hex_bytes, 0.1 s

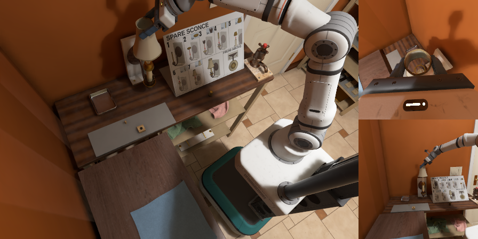R -78 558 624, -72 69 -1, -2 0 100, 61. Base. Camera 962, 7 89 45, 100 -7 0

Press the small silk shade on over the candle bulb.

800800800800800800883800800800
